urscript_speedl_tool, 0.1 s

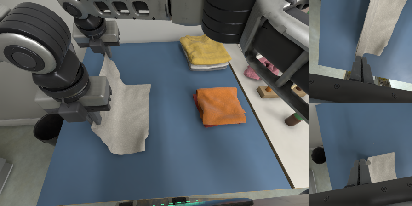R -157 318 424, -3 93 38, 100 0 7, 2. L -139 312 172, 0 100 5, 100 0 8, 2. Base. Head -5 55. Camera 545, 0 82 57, 100 0 0

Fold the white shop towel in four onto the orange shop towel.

speedl(in_tool([-0.023, -0.037, 0.045, 0.00, 0.00, 0.00]), a=5) # right
rq_move(247) # right
speedl(in_tool([-0.002, -0.033, 0.047, 0.00, 0.00, 0.00]), a=5) # left
rq_move(255) # left
set_base([0.000, 0.000, 0.00])
set_head([0.00, 0.00])
